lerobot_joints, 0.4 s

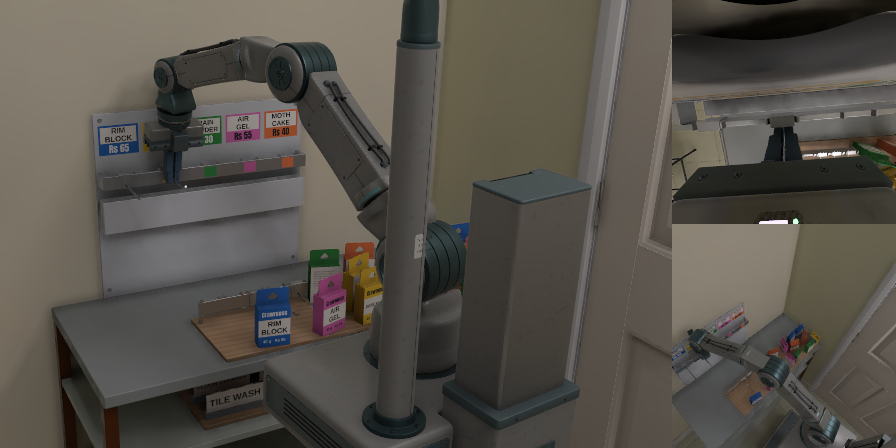R joints -8 44 5 62 -7 64 18, 729 110 274, 18 -1 -98, -9 -100 0, 3. Torso joints 532. Base. Camera -882 835 818, 76 -54 -34, -57 -82 3
{"j1.pos": -7.7, "j2.pos": 43.9, "j3.pos": 4.8, "j4.pos": 61.7, "j5.pos": -6.8, "j6.pos": 64.4, "j7.pos": 18.4, "grip.pos": 3, "t1.pos": 532.4, "forward.pos": 0.0, "left.pos": 0.0, "turn_left.pos": 0.0}

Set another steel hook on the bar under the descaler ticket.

{"j1.pos": -7.7, "j2.pos": 44.2, "j3.pos": 4.8, "j4.pos": 62.4, "j5.pos": -6.8, "j6.pos": 63.3, "j7.pos": 18.4, "grip.pos": 0, "t1.pos": 532.5, "forward.pos": 0.0, "left.pos": 0.0, "turn_left.pos": 0.0}
